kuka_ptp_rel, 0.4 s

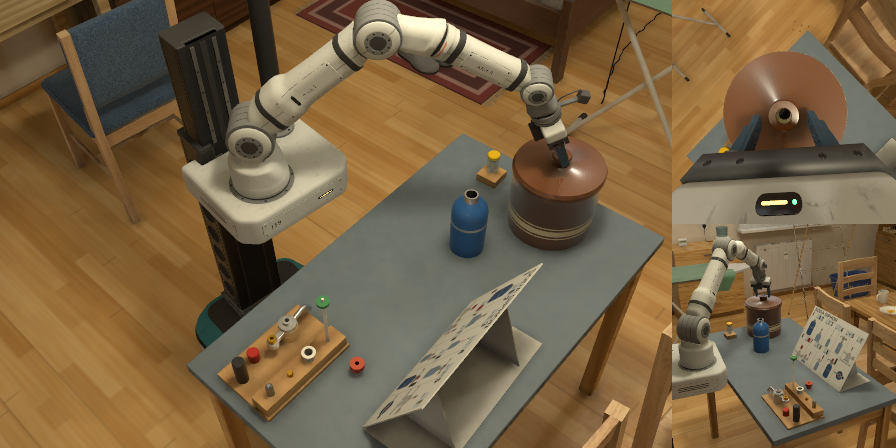R joints -48 43 77 5 38 -12, 533 551 251, 21 32 -92, 84 -54 1, 65. Torso joints 534. Base. Camera 1260 -625 1467, -55 39 -74, 63 77 -6

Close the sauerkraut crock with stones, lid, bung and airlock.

PTP_REL {A1 3.39, A2 -5.64, A3 8.31, A4 1.74, A5 -1.96, A6 -2.69}
GRIP(60.9)
